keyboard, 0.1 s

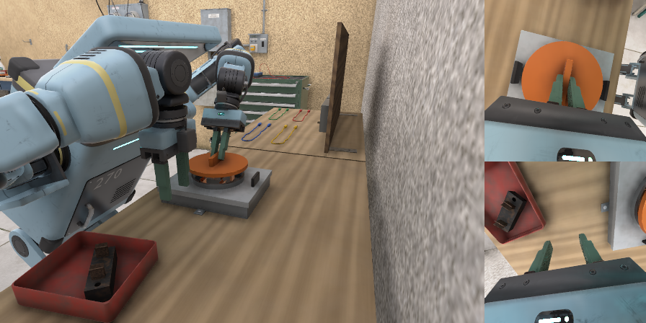R -129 241 501, 1 100 0, 35 -1 94, 52. L -66 258 728, -17 87 -47, -94 1 35, 11. Base. Camera 371, 0 36 93, 100 0 0

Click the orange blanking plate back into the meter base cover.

L> f6 x11
